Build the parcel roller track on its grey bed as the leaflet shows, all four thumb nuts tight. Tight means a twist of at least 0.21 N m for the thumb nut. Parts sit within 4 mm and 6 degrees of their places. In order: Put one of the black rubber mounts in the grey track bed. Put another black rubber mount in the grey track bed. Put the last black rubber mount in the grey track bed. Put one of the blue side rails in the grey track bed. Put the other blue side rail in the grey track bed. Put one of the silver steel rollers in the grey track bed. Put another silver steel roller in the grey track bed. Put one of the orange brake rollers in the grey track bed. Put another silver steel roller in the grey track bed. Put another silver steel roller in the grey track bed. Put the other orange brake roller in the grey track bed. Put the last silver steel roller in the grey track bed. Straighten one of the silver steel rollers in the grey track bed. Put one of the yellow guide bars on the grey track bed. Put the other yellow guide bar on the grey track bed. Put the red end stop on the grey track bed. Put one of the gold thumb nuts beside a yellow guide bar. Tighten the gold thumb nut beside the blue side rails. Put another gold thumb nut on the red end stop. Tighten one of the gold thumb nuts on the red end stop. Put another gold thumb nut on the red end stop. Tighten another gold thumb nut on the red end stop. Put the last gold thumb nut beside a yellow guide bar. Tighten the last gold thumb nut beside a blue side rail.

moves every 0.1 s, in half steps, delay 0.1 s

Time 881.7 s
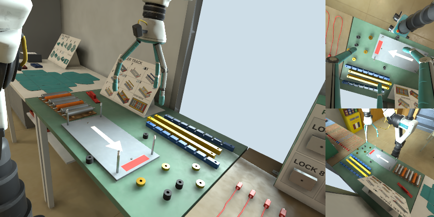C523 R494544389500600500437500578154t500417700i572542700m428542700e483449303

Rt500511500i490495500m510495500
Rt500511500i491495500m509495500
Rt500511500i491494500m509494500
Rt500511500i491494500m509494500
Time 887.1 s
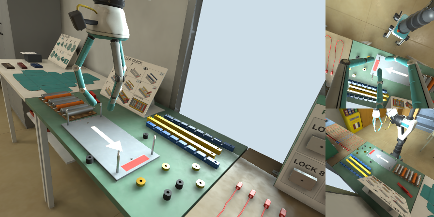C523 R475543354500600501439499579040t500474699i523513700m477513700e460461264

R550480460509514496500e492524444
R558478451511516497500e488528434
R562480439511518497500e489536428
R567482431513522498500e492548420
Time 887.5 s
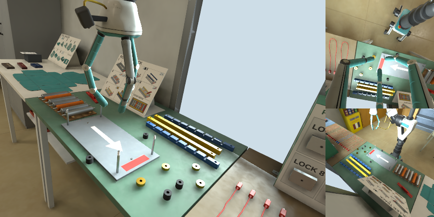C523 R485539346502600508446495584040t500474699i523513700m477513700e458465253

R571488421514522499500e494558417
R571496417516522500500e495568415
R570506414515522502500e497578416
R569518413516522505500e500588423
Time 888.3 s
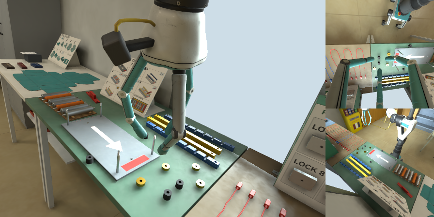C523 R509544318501596528469474592040t500474699i523513700m477513700e458495226

R545578464513504513500e534626474
R543580484510498511500e543628491
R542578504508490507500e554624511
R539576524506486506500e561618527
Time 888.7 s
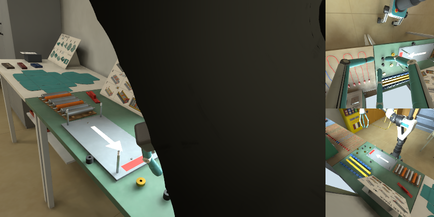C523 R518558312494593536474463589040t500474699i523513700m477513700e465518223

R535574542502480504500
R530570558499476502500e571596561
R526562574496474500500e570580575
R521550585495472497500e570560586
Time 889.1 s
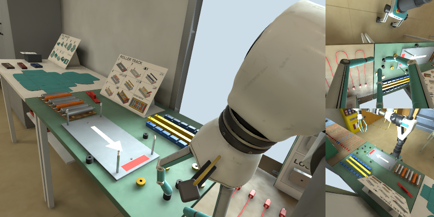C523 R524572319487592537464461584040t500474699i523513700m477513700e478536233

R517538592491470495500e567544594
R514528597488468493500e565528602
R511516598487468490500e562514607
R507504597487470487500e554500605
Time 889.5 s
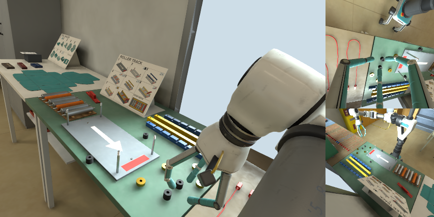C523 R528579335483594529447466578040t500474699i523513700m477513700e490542251

R505494592485472486500e545490600
R503484584484474484500e538480595
R503480576483476482500e531474589
R501474568483478482500e525468583
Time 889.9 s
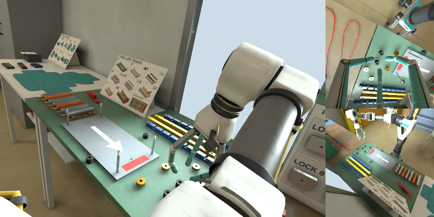C523 R530579351486598517432478570040t500474699i523513700m477513700e498539269

R501472561484482484500e521464578
R500470554486484485500e515464568
R501472545488486486500
R500472535489488487500
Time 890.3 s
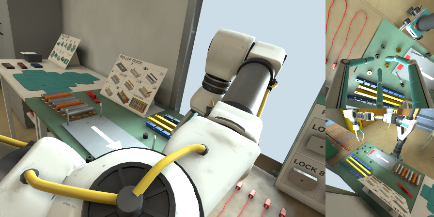C523 R532575361494600506423491563040t500474699i523513700m477513700e502533282

R498476527492492490500
R498482520495494492500
R498488511496496495500
hold
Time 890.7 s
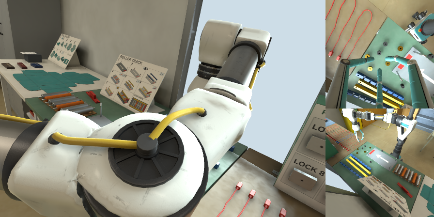C523 R533571365499600501419499559040t500474699i523513700m477513700e502530288

hold
hold
R497518501e498496487
R497540501e499498483
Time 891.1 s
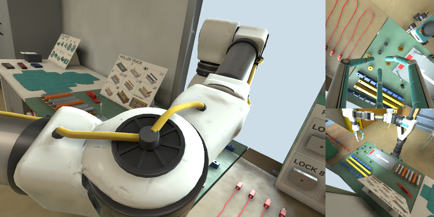C523 R533572365500600500419500558040t500474699i523513700m477513700e502529288

R497568498e497514477
R498586499
R498592499
R497586501
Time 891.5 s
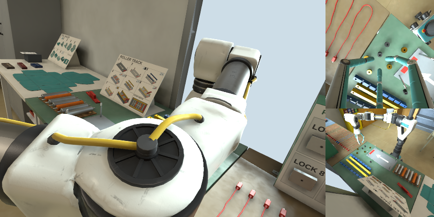C523 R533586365500600500419500558040t500474699i523513700m477513700e502533284

R496566500
R496548500
R496524500
R497510501
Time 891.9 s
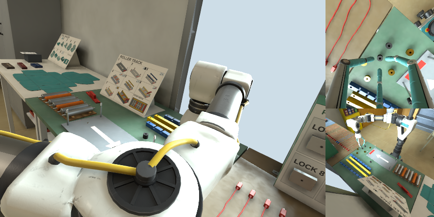C523 R533596365500600500419500558040t500474699i523513700m477513700e501537283

hold
hold
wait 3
R496516500
R496534500
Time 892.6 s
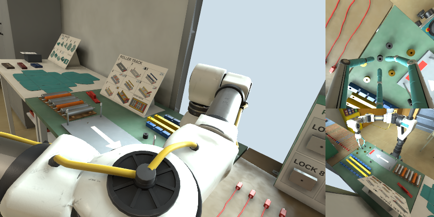C523 R533597365500600500419500558040t500474699i523513700m477513700e501538283

R496548500
R497548501
R497542501
R497534501
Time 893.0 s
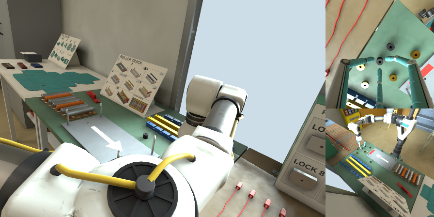C523 R533606365500600500419500558040t500474699i523513700m477513700e501541282

R498522499
R497508501
hold
Rt500502500i497499500m503499500
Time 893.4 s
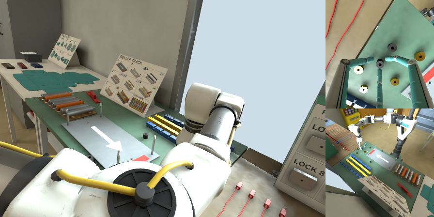C523 R533609365500600500419500558040t500474699i523513700m477513700e501542282

Rt500504500i495498500m505498500
Rt500504500
Rt500504500i496497500m504497500
Rt500504500i496497500m504497500
Rt500504500i496497500m504497500
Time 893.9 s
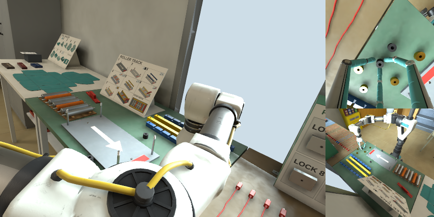C523 R533609365500600500419500558028t500479699i517510700m483510700e501542282

Rt500504500i496498500m504498500
Rt500504500i495498500m505498500
Rt500504500i499500500m501500500
Rt500503499i495497498m505497498
Rt500507497i489494495m511494495
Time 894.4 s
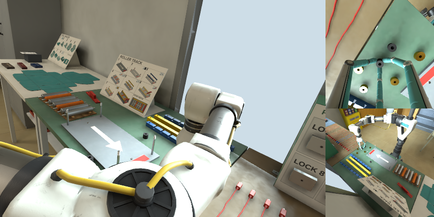C523 R533609365500600500419500558020t500484700i514508700m486508700e501542282

Rt500510496i485491494m515491494
hold
hold
R497480501m514493495
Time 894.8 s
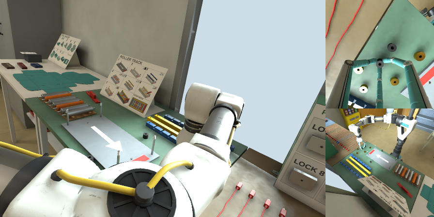C523 R533609365500600500419500558018t500484699i513508699m487507699e501542282

R495464501
R487450513
R475446529
R459440552
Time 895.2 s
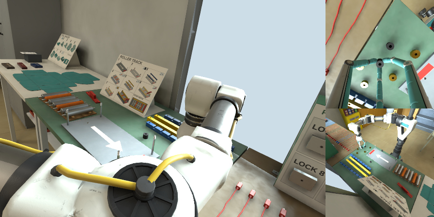C523 R531602367500600500419500558018t500484699i513508699m487507699e501540284

R445438567
R436436578
R433440584e503474572
R432442585
